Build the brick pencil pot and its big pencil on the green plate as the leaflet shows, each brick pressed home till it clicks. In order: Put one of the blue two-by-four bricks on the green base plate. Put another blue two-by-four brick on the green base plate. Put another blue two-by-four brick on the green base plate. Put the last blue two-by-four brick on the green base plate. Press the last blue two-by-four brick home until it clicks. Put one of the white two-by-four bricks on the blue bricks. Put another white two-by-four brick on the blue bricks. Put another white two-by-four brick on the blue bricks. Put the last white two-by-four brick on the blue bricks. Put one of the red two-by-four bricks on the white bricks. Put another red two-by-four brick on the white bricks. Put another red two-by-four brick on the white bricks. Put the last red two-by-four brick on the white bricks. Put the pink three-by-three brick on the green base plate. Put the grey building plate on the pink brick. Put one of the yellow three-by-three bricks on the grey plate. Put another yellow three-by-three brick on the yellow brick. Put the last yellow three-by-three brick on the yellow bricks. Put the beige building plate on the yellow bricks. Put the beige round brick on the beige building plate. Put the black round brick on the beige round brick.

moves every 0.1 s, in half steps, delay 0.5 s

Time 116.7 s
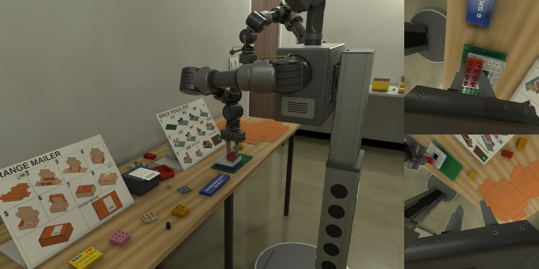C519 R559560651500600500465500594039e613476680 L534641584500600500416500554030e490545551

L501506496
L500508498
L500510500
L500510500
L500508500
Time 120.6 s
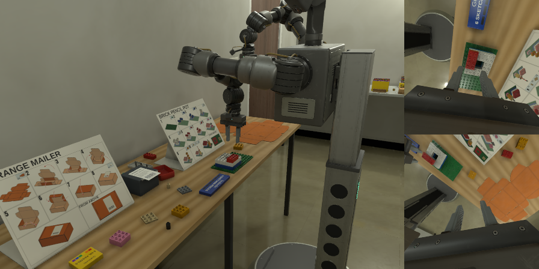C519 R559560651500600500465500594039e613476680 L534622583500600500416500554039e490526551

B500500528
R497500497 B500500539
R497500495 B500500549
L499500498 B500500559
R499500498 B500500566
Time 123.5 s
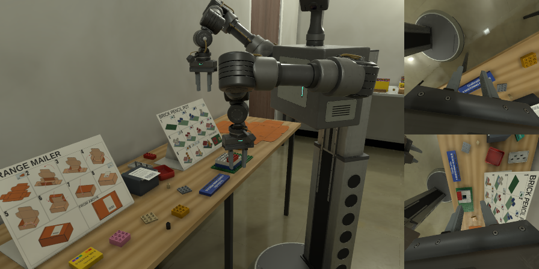C519 R500560579500600500409500541039e518477637 L531623512500600500403500478039e524526459

R436532591502510500500
R439536594501510502500
R444538597501510502500
R448540598501510502500
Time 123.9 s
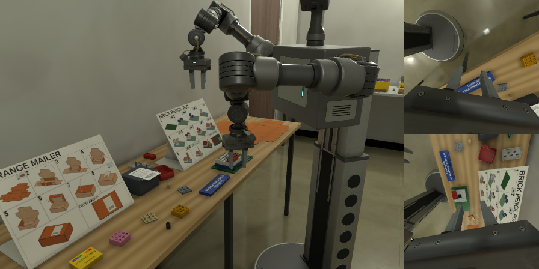C519 R489561593501600499411501546039e519481646 L531622512500600500403500478039e524526459

R454542600502510500500e506532533
R460544601502510500500e507530531
R466544603502512500500e508534533
R472544604500510502500e510536535
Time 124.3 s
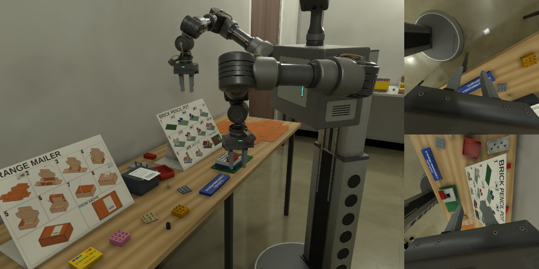C519 R477568611500600499415501553039e520489655 L531622512500600500403500478039e524526459

R479546606500510502500e512536536
R485548608501510502500
R492548607502512500500
R498548607502510500500e514550536
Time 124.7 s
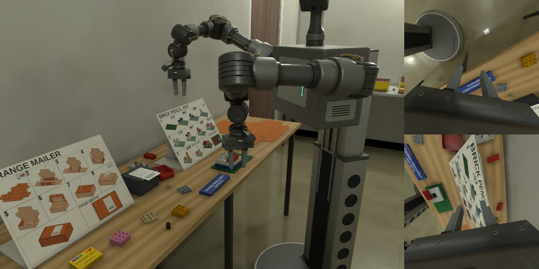C519 R470576629501600500418501558039e521496662 L531622512500600500403500478039e524526459

R502548606502510500500e514550534
R507550605502510500500e515546531
R509552603502510500500e514544526
R511554602500510502500e512552526
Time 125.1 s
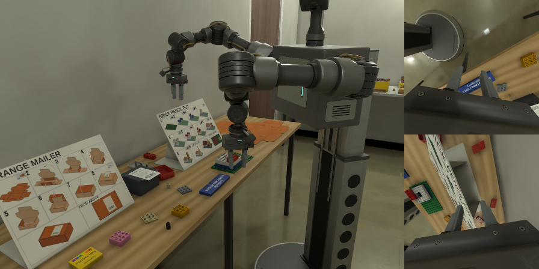C519 R466585651500600500423501564039e523503669 L531622512500600500403500478039e524526459

R514556600500512500500e509554521
R513564594502512500500e501552513
R510580568502510500500e496556507
R507598539502510500500e491564502
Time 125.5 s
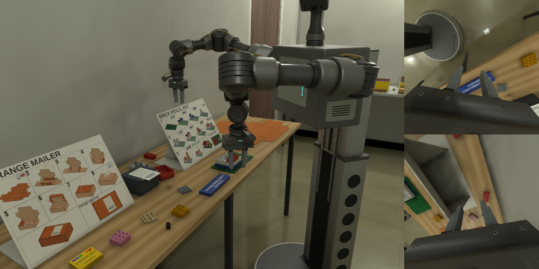C519 R467597675501600500428501570039e526513675 L531623512500600500403500478039e524526459

R502610515500510500500e486570499
R499614504500510500500e487572493
R498610500500510502500e486572488
R500600498501510502500e487562486
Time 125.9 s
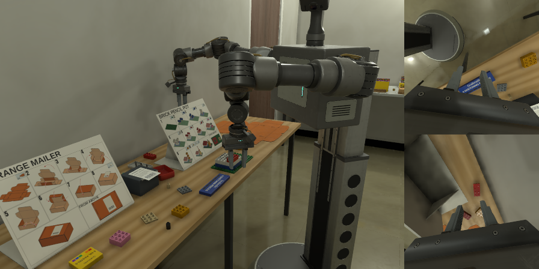C519 R469608692500600500433500574039e526524678 L531622512500600500403500478039e524526459

R502580500e487546486
R500562498500504500500
R499532498
R499510498
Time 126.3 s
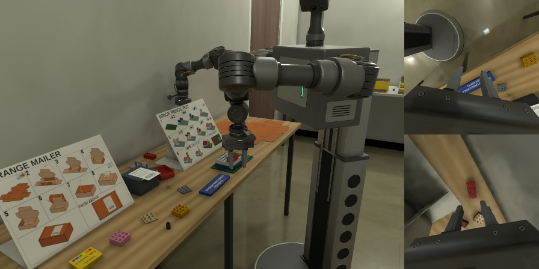C519 R470630695501600500438501579039e523539676 L531623512500600500403500478039e524527458

hold
hold
hold
hold
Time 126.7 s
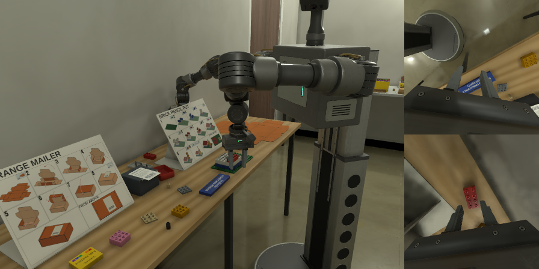C519 R470645695501600500442501582039e520547672 L531623512500600500403500478039e524526459

hold
R499498498
hold
hold
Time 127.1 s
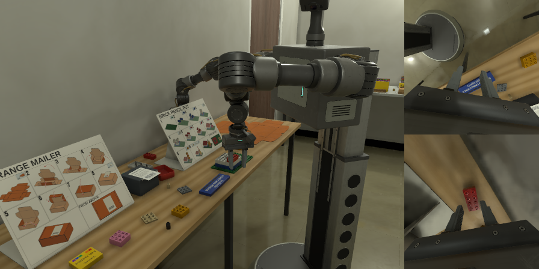C519 R470646695500600500442500582039e520547673 L531622512500600500403500478039e524526459

hold
R498520500
R498540500
R498548500
R498542500
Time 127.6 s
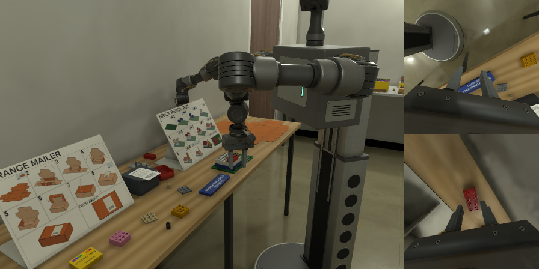C519 R469646695500600500442500582039e520547672 L531622512500600500403500478039e524526459

R500524500
R500508498
hold
hold
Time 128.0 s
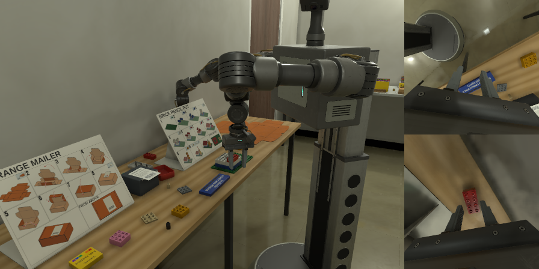C519 R469651695501600500442500582039e518552669 L531622512500600500403500478039e524526459

hold
R500500502500500502461
hold
hold
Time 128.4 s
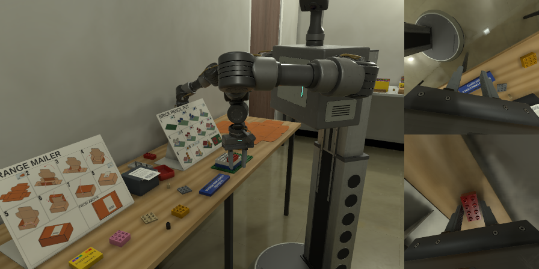C519 R469655695501600500442500582039e517554668 L531622512500600500403500478039e524526459

hold
R500488498
R500468498
R500446500
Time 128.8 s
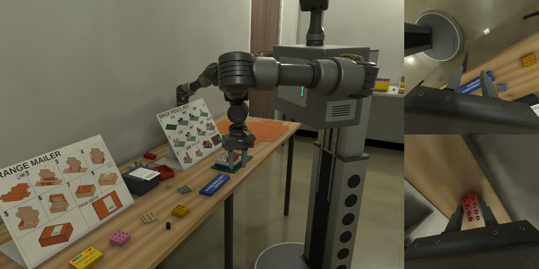C519 R469655695500600500442500582031e518554669 L531623512500600500403500478039e524526459

R502430500
R500428500
R500440498
R500462498
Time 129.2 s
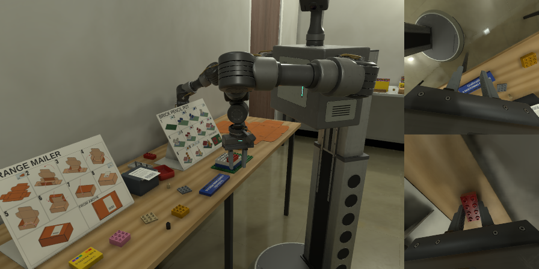C519 R469653695500600500442500582030e519552670 L531623512500600500403500478039e524526459

R500484500
hold
hold
hold
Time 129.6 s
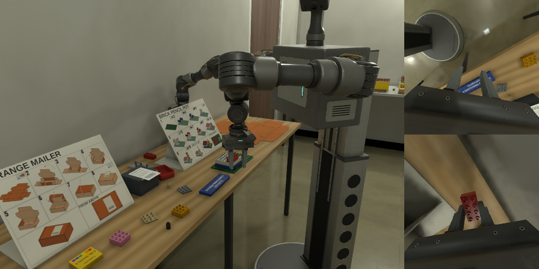C519 R469640695499600500442500582030e522543675 L531622512500600500403500478039e524526459

R500498498
B498500493
B495500480
R503500503 B491500465
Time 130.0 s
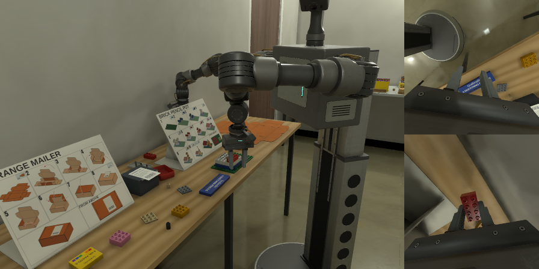C519 R469638695500600500442500582030e522542675 L531622512500600500403500478039e524526459

R507500506500502500500 L503498505 B488501452
R507500506 B485501440
B483501433
R502500500 B481501429
R502498499 B481501427
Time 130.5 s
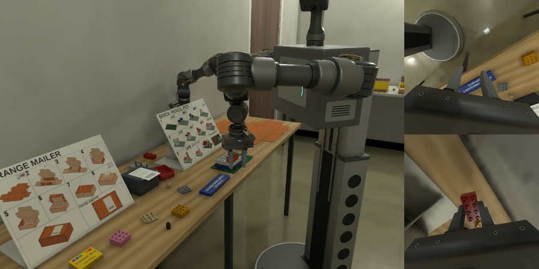C519 R479637702500600500447500585030e531542680 L531623517500600500402500483039e521526464

B481501426
B483501430
L500500500 B484501437
B486501447
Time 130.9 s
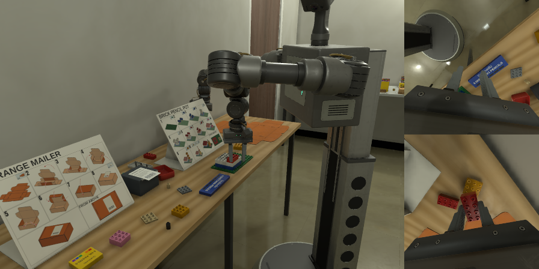C519 R519638728500600500465500594030e566542696 L535623536500600500400500502039e515526485

R497498497 B489501459
R497498497 B493500473
R494498499 B497500487
R490500498 L497502497
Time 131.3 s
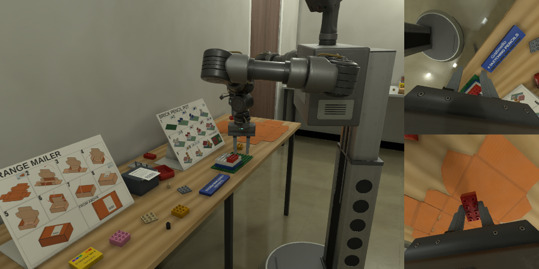C519 R563638744500600500483500599030e606542704 L541622552500600500402500521039e512526509

R492500498
L499500498
hold
hold
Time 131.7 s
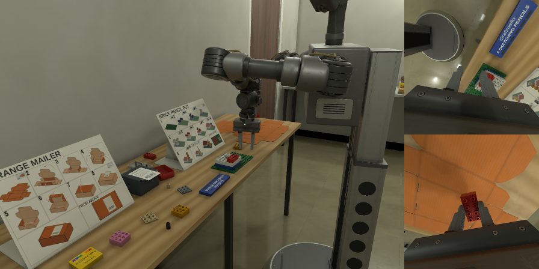C519 R589637750500600500494500600030e624542705 L547622562499600500405499532039e512526520

hold
hold
R489494477500496500500
R481490452500492500500
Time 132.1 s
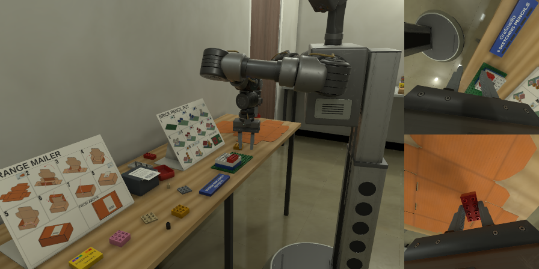C519 R588638750500600500494500600030e623542705 L546623561500600500405500531039e512526520

R470488424500486500500
R462490406500484500500
R455492392500482500500
R454494387498480500500
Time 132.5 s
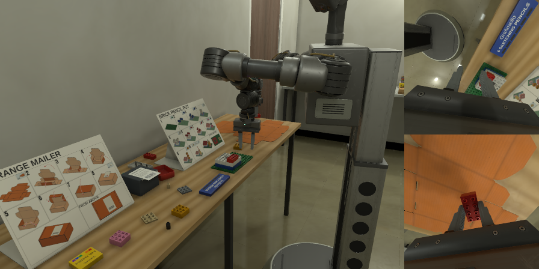C519 R587637748500600500493500600030e624542705 L546623561500600500405500532039e512526520

R452496387498480500500e484490498
R454498389498480500500
R452498387498480500500
R454498387498480500500
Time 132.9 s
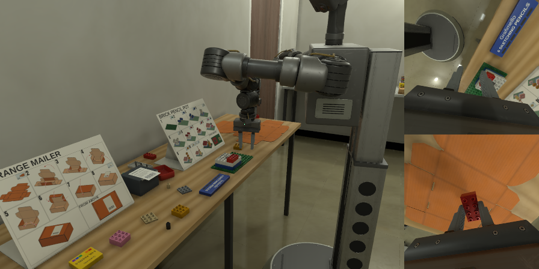C519 R581636734500600501484499599030e629539706 L547622561500600500405500531039e512526519

R454498389500482500500
R454498389500482502500
R454500387498480500500e433500481
R454500387498480500500e421498476
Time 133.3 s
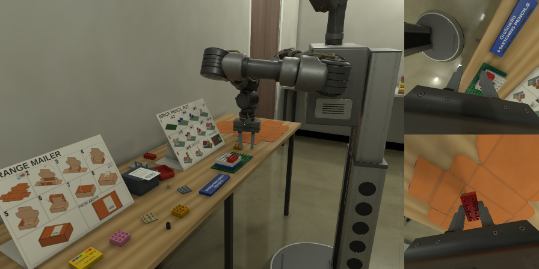C519 R572635711500600501471500596030e625538706 L546622561500600500405500531039e512526520

R452500387500480500500
R456500390500480500500
R454496389498480500500
R454500387498482500500
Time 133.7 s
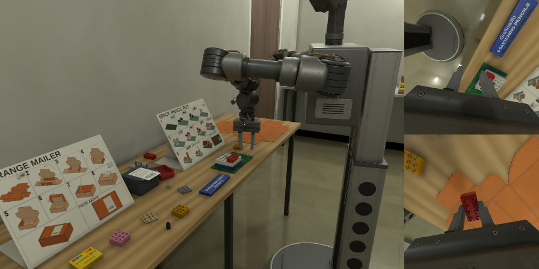C519 R563635689500600501458499591030e613539703 L546622561500600500405500531039e512526520

R454500389500482500500
R454502389500480500500e411504436
R454502387500480500500e411502428
R452502387500480500500e413502420
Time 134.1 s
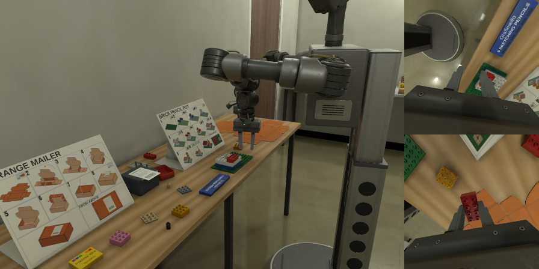C519 R552635664500600500445500583030e596540696 L546622561500600500405500532039e512526519

R454502387500480500500e415490413
R454502389500480502500e420486408
R453502391500482502500e429492406
R454504389498482500500
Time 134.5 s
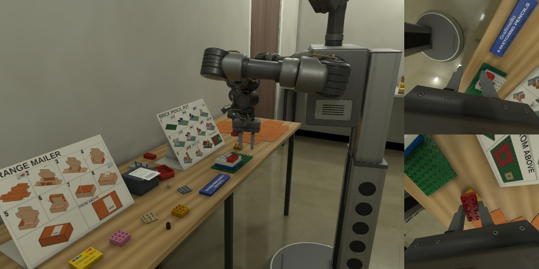C519 R544635644500600500435500576030e577541683 L546622561500600500405500531039e512526520

R455506392498482500500
R460510403500482500500
R473520435500486502500
R486528466500490502500
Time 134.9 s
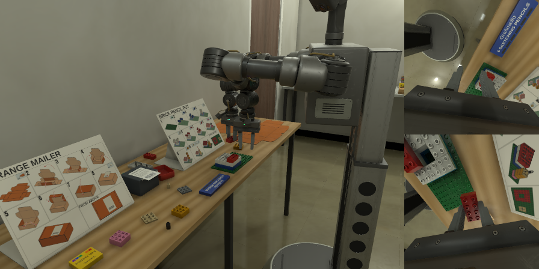C519 R534635621500600500425500566030e561540665 L546623561500600500405500531039e512526520

R496524491
R500512500500498500500
hold
R500500498
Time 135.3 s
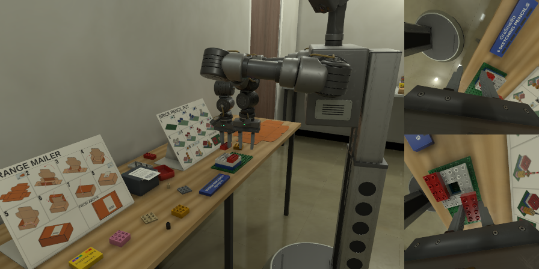C519 R525637601501600500418501557030e552543647 L546622561500600500405500532039e512526519

hold
hold
hold
hold
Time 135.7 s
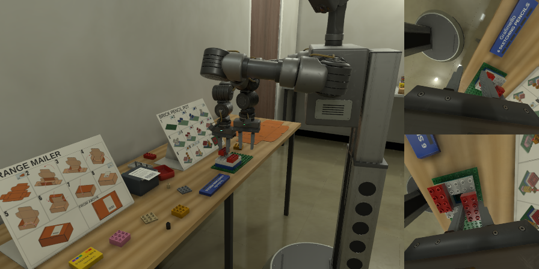C519 R524641599500600500416500554030e551545645 L546622561500600500405500532039e512526519

hold
R502500500
hold
hold
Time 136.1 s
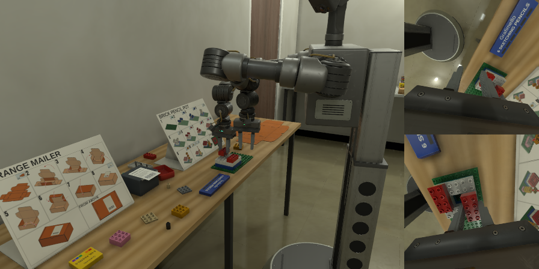C519 R524641598500600500416500554030e551545645 L546622561500600500405500532039e512526519

hold
R501500502
R501502504
R501506504
R501508502
R500508500
R500508500
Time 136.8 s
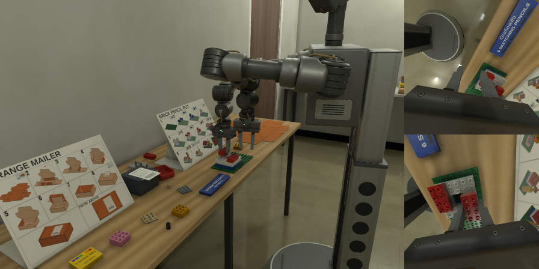C519 R525641598500600500416500554030e551545646 L546622561500600500405500531039e512526519

R500508500
R500510500
R500518500
R500526500
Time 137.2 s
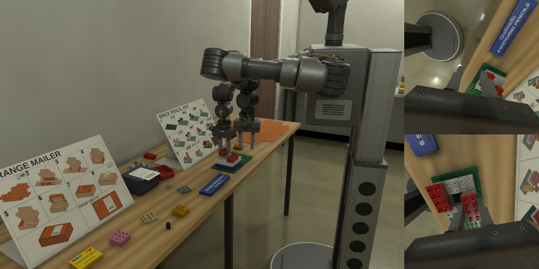C519 R525642599500600500416500554030e552546646 L546622561500600500405500531039e512526519

R500532500
R500536500
hold
hold
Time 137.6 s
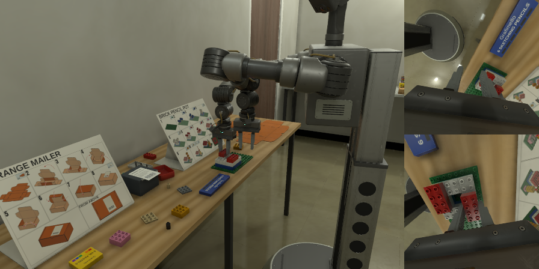C519 R525643599500600500416500554030e552547646 L547622561499600500405500532039e512526519

R500524500
R500514500e500502498
R500510500e499500496
Re499502496
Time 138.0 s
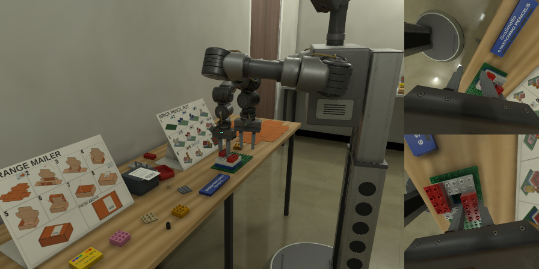C519 R525643599500600500416500554030e552547646 L547622561499600500405499532039e512526520

hold
hold
hold
R502502500
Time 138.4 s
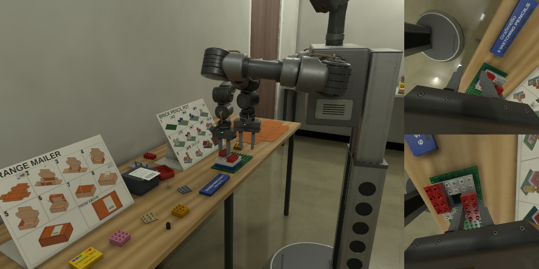C519 R525643599500600500416500554030e552546646 L547622561500600500405500531039e512526520

R502494500
R500494500
hold
R500502498
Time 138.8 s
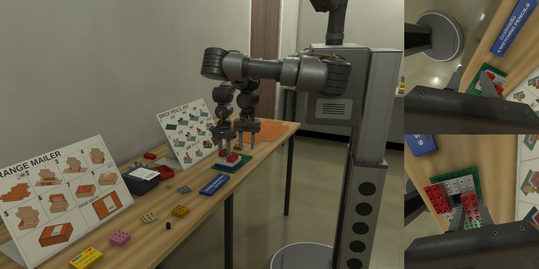C519 R525643599500600500416500554030e552546645 L547622561500600500405500531039e512526520

R500506500
R500510500
R500510500
R500516500
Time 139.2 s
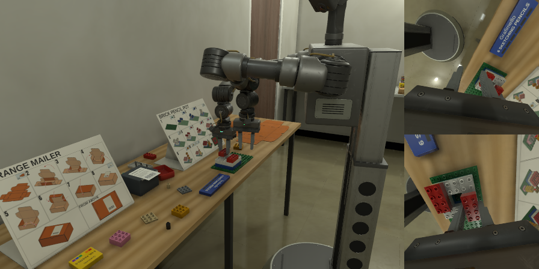C519 R525642599500600500416500554030e552546646 L546622561500600500405500531039e512526519

R500524500
R500528500
R500530500
R500528500
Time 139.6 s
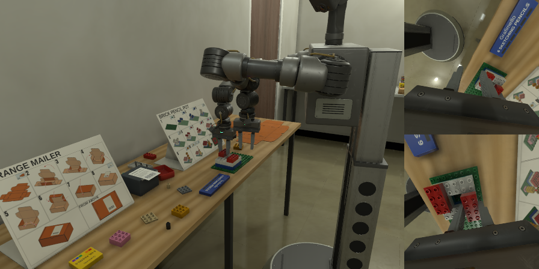C519 R524643599500600500416500554030e552546645 L547622561500600500405500531039e512526520

R500526500
R500516500
R500504500
R500502500
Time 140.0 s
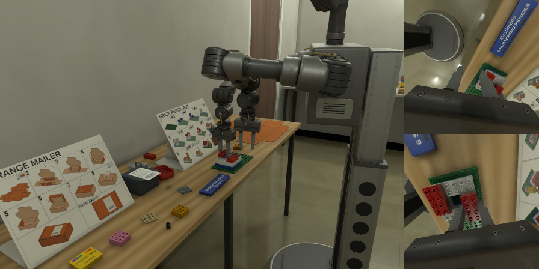C519 R524644599500600500416500554030e552547645 L547622561499600500405499532039e512526520

hold
R502502500
hold
hold
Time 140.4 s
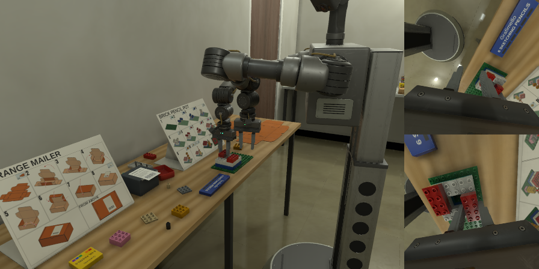C519 R524644599500600500416500554030e552547645 L546623561500600500405500532039e512526520

hold
R502502500500500500510 L497490487502492499500
R502498500500500500509 L493478471504484499500
R500476500 L485468453504474499500
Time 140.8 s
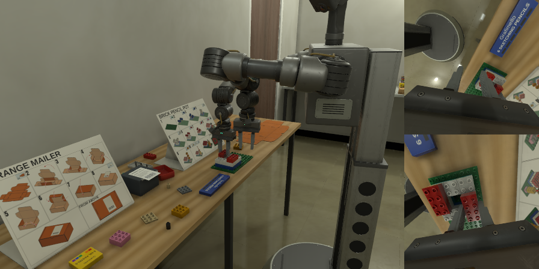C519 R524644599500600500416500554030e552547645 L546622561500600500405500531039e512526519

R499450498 L483464438502466500500
R499422498e498440508 L479464427500462500500
R500410500e498422508 L480464423498462500500
R502418500e501420504 L478466422498462500500
R502440500e502438500 L478466422500460500500
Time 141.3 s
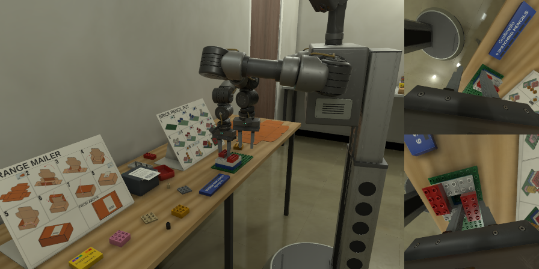C519 R524641599500600500416500554039e552546646 L544618555500600502402500519039e510523512

R500466500e501468496 L477468420500460500500
L477468420500460500500
L477470420498462500500
L476468422498462500500
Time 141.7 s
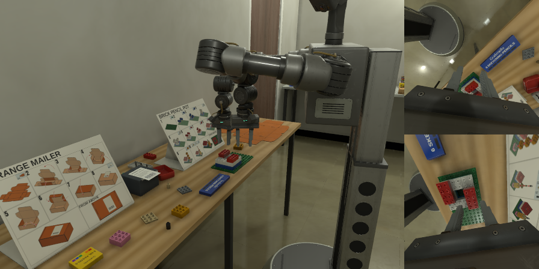C519 R524627599499600500416500554039e552533647 L541611541500600502400500495039e508517496

L478472422498462500500e529470402
L478474422500462500500e539460403
L478474422500462500500e545466404
L479478429500464500500e543482412
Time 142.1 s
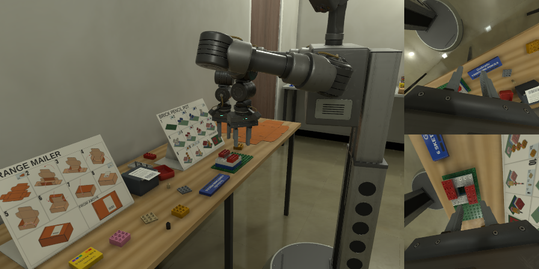C519 R524622599500600500416500554039e552528647 L536605525499600502405500468039e510511475

L484488442500472500500e534500432
L488496458498480500500
L493500478
hold
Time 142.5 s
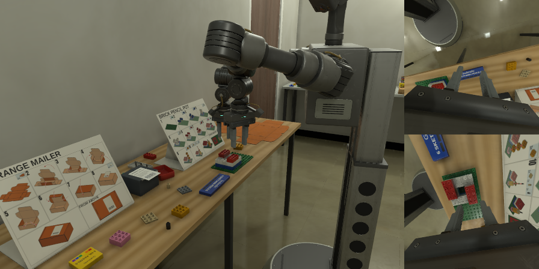C519 R524622599500600500416500554039e552528647 L531599509498600502417500444039e518505454

L500500500500500500500
hold
hold
B500500497
